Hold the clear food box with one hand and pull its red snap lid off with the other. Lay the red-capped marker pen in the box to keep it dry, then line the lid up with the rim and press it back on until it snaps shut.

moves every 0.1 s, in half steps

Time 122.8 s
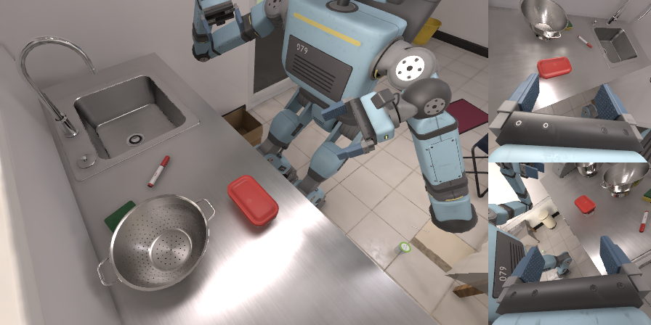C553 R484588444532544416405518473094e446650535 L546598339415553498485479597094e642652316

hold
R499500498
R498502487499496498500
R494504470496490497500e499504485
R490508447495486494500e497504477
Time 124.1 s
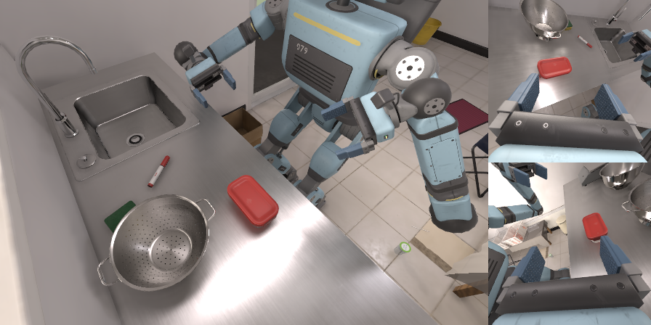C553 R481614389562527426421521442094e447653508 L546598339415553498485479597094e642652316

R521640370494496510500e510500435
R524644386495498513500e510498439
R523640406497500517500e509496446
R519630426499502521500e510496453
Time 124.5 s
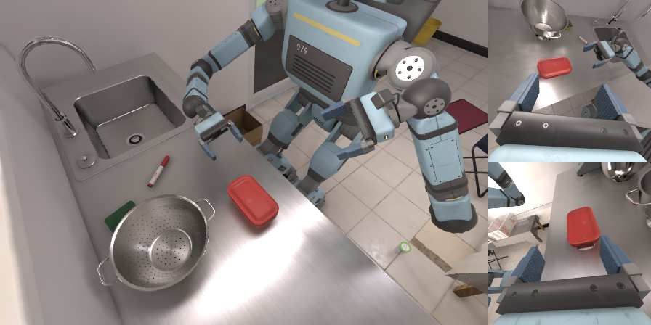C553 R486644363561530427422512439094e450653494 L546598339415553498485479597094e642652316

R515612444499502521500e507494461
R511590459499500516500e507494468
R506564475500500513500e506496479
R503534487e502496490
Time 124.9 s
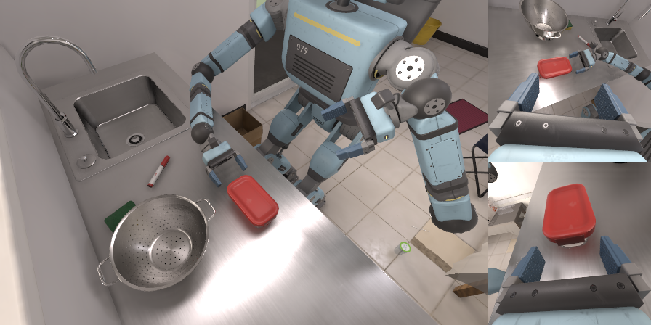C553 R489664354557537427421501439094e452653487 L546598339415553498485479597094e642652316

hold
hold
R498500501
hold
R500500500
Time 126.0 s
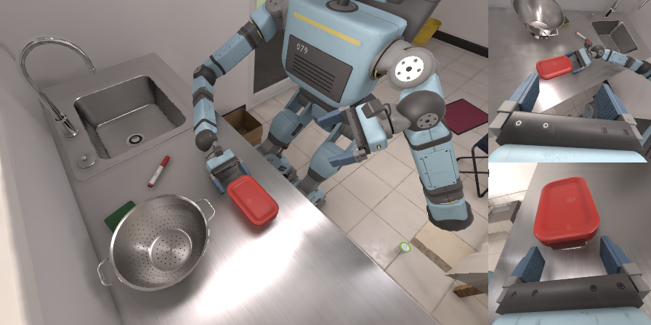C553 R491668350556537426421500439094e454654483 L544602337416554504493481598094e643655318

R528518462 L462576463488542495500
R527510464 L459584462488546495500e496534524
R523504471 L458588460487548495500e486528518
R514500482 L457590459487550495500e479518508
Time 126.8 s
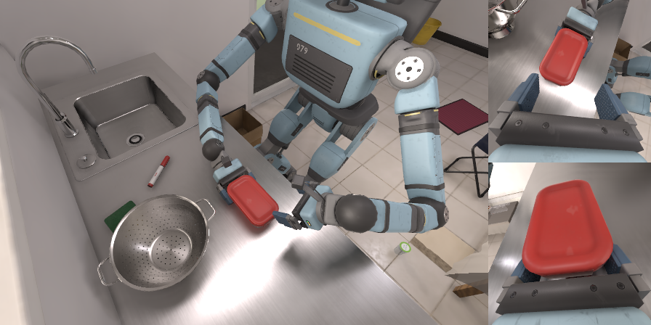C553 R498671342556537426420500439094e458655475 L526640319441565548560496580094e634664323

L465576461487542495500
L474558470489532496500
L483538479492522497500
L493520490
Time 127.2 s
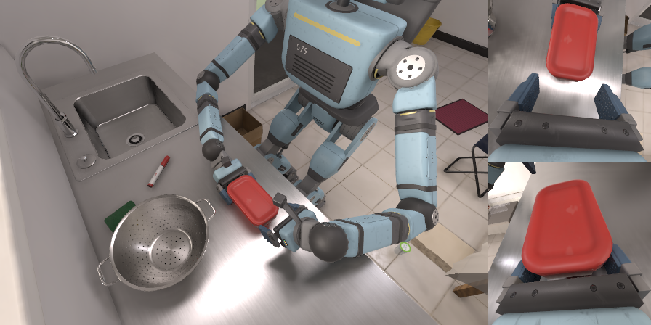C553 R498671342556537426420500439094e458655475 L520654312457571556579500561094e625662321

hold
L500502500500500500500
L500500500
hold
hold
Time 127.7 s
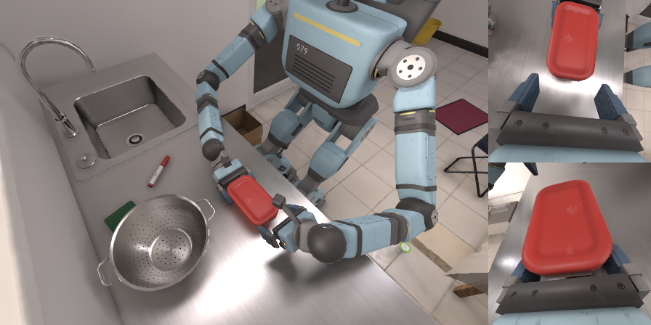C553 R498671342556537426420500439094e458655475 L520654312457571556579500561094e625662321

R500500500501500502460 L497516504500500500470
R500500500501500502460 L496534506
R500500500500500500460 L495544507
R500500500500500500490 L495544507
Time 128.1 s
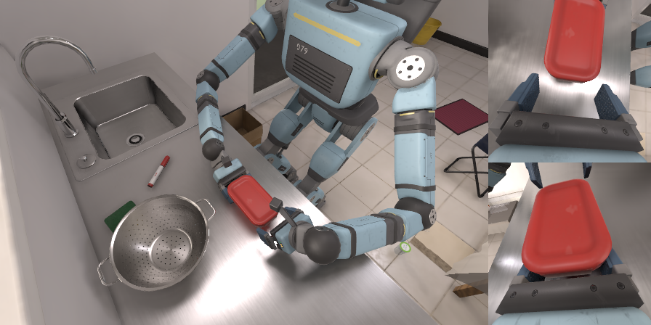C553 R498671342556538426420500439079e458654475 L519661313457571556579500561094e626664322

R500500500500500500490 L496538506
R500500500500500500490 L497528504
L499516503
hold
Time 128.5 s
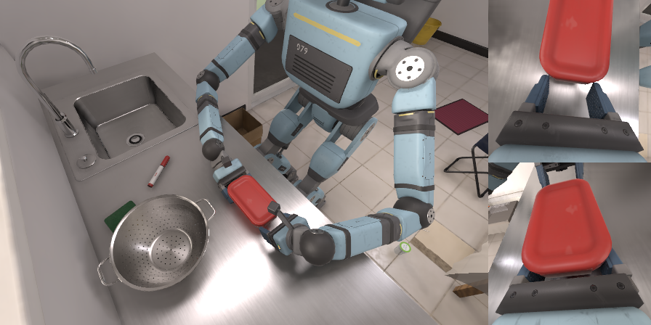C553 R498671342556538426420500439079e458654475 L519667314457571556579500561064e626666324

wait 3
L500500500500500500460
L500500500500500500460
L500500500500500500460
L500500500500500500460
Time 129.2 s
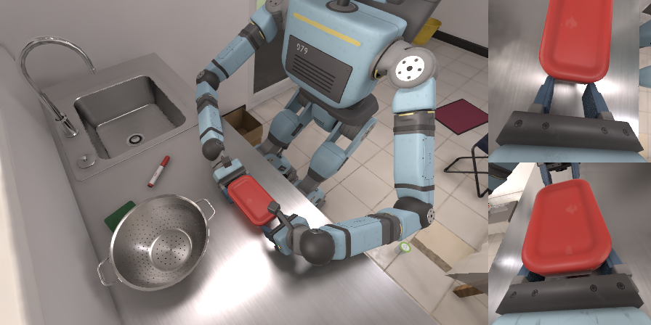C553 R498671342556538426420500439079e458654475 L519667314457571556579500561049e626666324

L500500500500500500490
L500500500500500500490
L500500500500500500490
hold
L500496500
L500490500e494500501
L500484500e491500500
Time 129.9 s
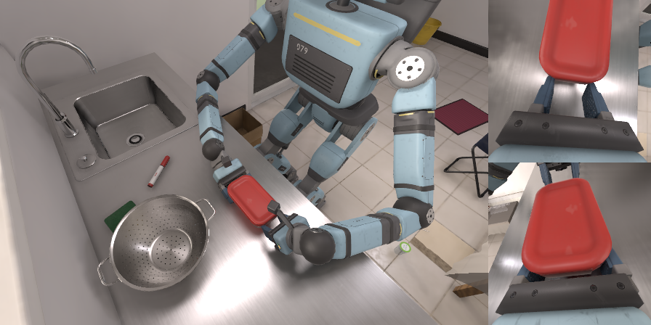C553 R498671342556537426420500439079e458654475 L519666314457571556579500561049e626666324

L500478500
L499474498
L499472498500500500500
L500478500
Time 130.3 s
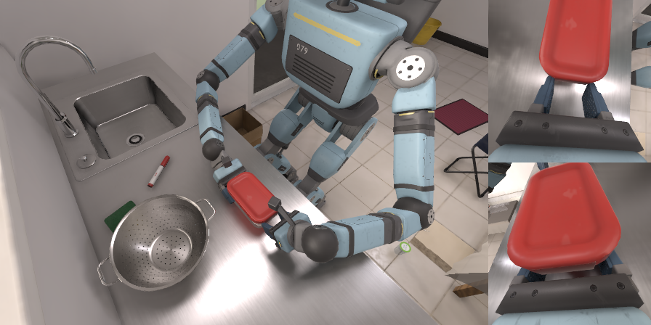C553 R498671342556538426421500439079e458654475 L519660314457571556579500561049e625665323

L501490502
L500498500
hold
hold
hold
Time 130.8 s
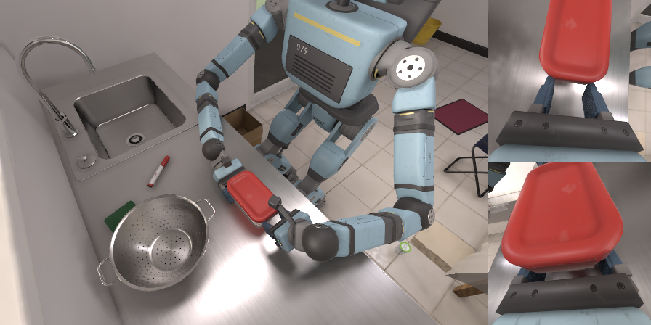C553 R498671342556538426420500439079e458654475 L519659314457571556579500561049e625664322

R500500500498500501515 L508486489
L519474475
L540478449
R498500501 L555490426
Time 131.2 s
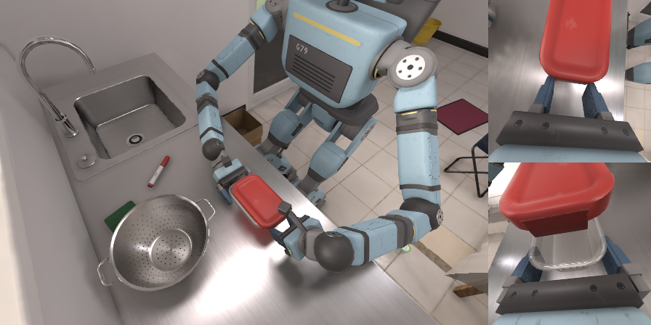C553 R498671342556538426421499439094e458654475 L523655308457571556579500561049e627661320

R487494515 L563494416e533478486
R472490534502500499500 L565494415e541464480
R454486547504504500500 L562496418e548450474
R440484550509510500500 L560494422
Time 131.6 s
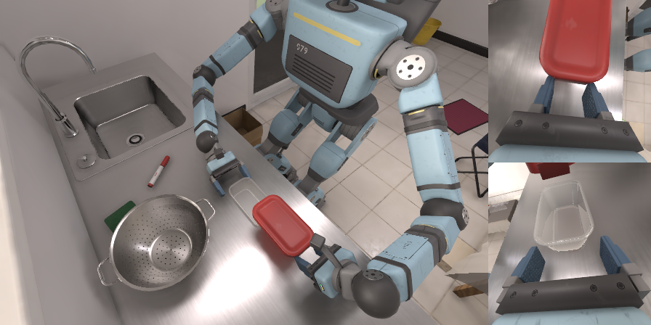C553 R492669348555539426420500441094e454653482 L537654290457571556580500561049e637653316

R417486539520522504500 L547496437
R398492528529534506500 L532498456e516476488
R387492524534540506500 L517500476e513480491
R385492525537542507500
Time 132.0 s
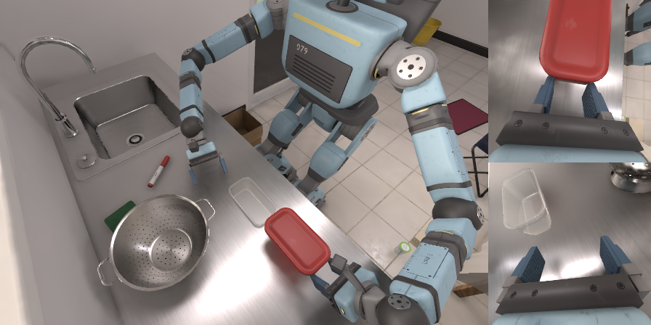C553 R467666356532558425407507465094e443638490 L545654279457571556579500561049e641648313

R383490524538544506500
R383492524538544506500
R384492526538542508500
R386492527537542507500
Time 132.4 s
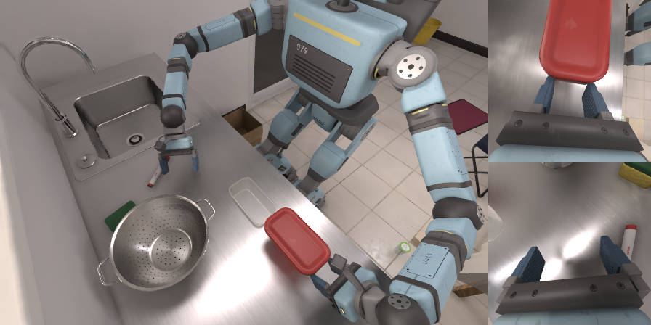C553 R441664362506579439400507500094e438622490 L545654279457571556579500561049e641648313

R395492527534540506500
R405492524532536507500
R427492518525528506500
R450494511517518503500
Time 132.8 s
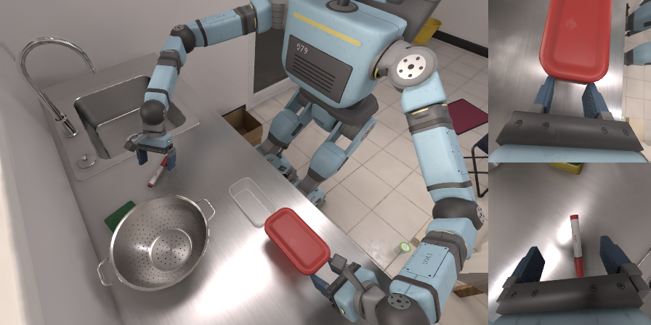C553 R424663366491589456403502524094e437614486 L545654279457571556579500561049e641648313

R477500507510510502500
R494500501
hold
hold
hold
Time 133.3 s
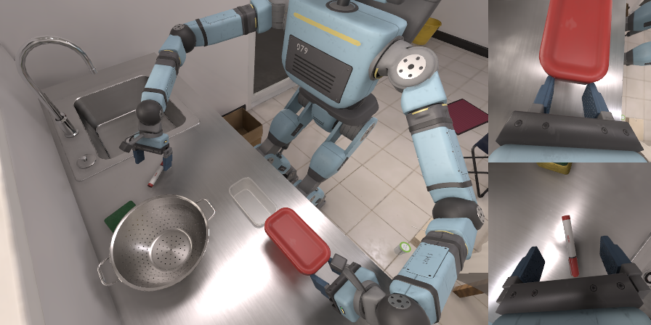C553 R421662367488591460404500528094e438612484 L545654279457571556579500561049e641648313

R501518497500500500460
R501534493498500501460
R499540494497500499460
R500538496499502498460
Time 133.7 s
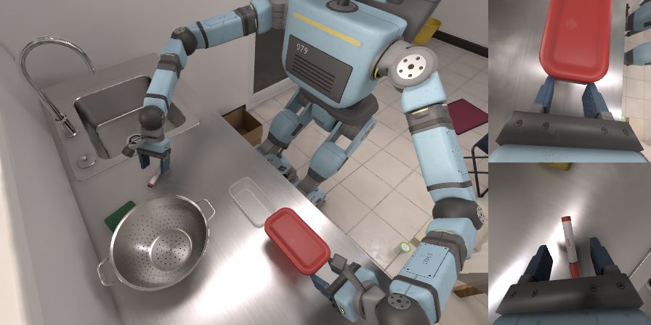C553 R421667366488591459404500528065e438615483 L545654279457571556579500561049e641648313

R501532497500502500480
R502526499
R500516500
hold
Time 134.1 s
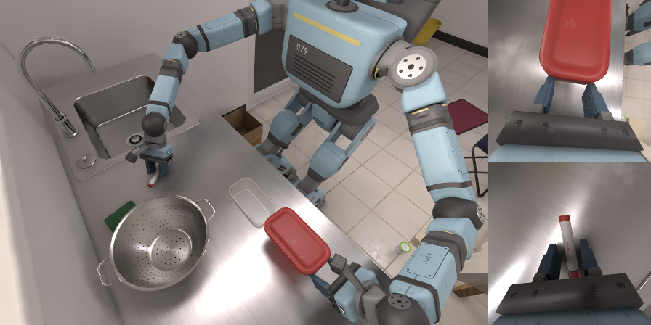C553 R421674365488590459404500529034e439618482 L545654279457571556579500561049e641648313

hold
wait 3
R500500500500500500466
hold
hold
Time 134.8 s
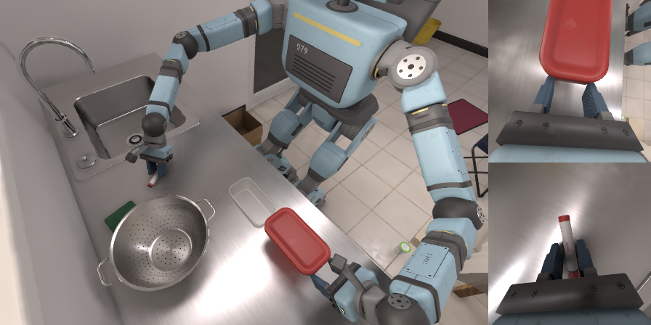C553 R421674365488590459404500529026e439618482 L545654279457571556579500561049e641648313

hold
hold
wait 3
R501486502
R503464501500498500500
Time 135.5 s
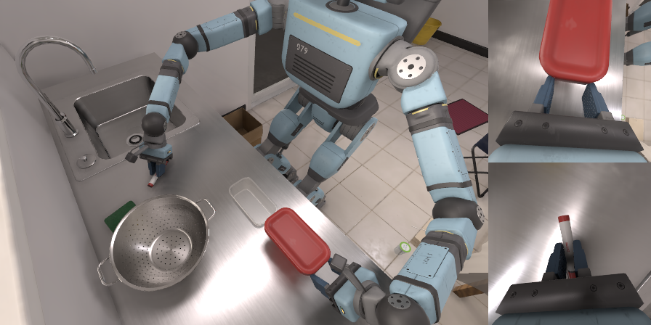C553 R421674365488590459404500529016e439618483 L545654279457571556579500561049e641648313

R522448496500492500500
R558448487500482500500
R590458480500474500500e499474489
R608472476500468500500e504484485
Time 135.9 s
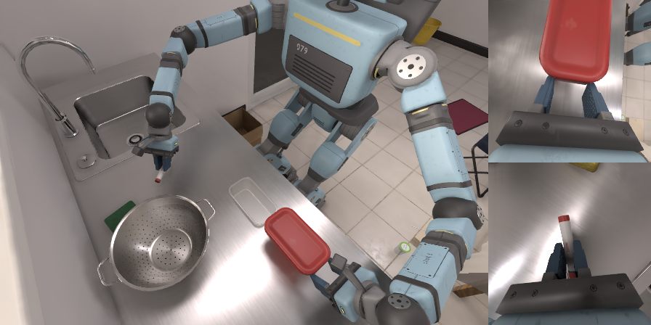C553 R432663363493590458401500517016e438612482 L545654279457571556579500561049e641648313

R617480476500466500500
R620482477502466499500
R619482475502466499500
R618484469499464498500
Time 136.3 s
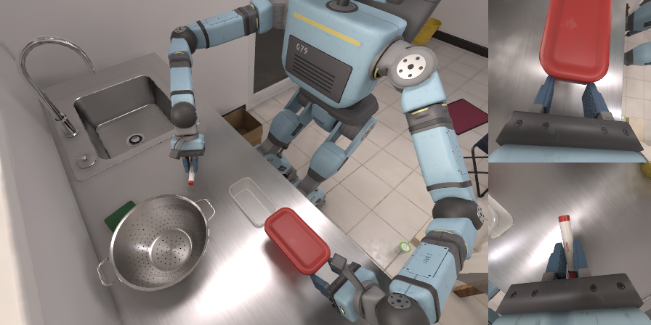C553 R459658358504591458400500491016e441611476 L545654279457571556579500561049e641648313

R615488462499464498500
R613490453500464500500
R606492444500464500500
R602494435500464500500
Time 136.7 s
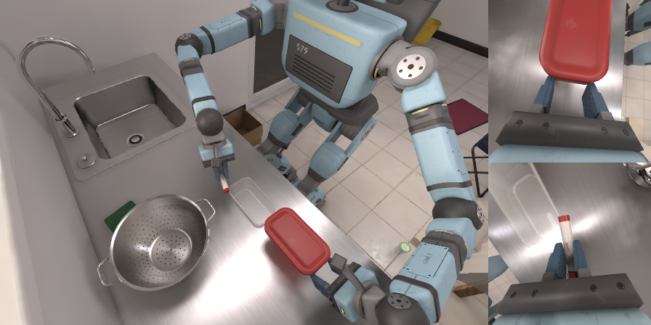C553 R483656348516591461407500463016e448612462 L545654279457571556579500561049e641648313

R594498432500466500500
R587500433500470500500
R572500442500476500500
R550498457500482500500
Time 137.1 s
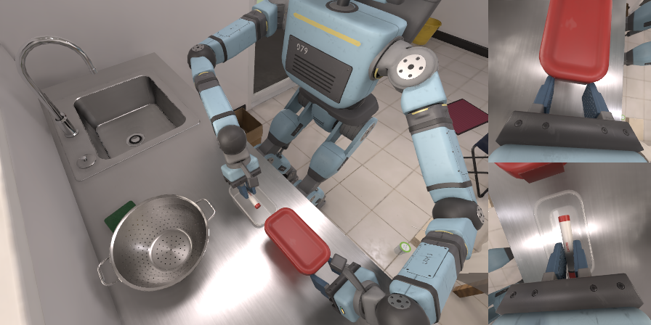C553 R501656335524591465417501445016e462613445 L545654279457571556579500561049e641648313

R530498474498488501500
hold
R502500499
hold
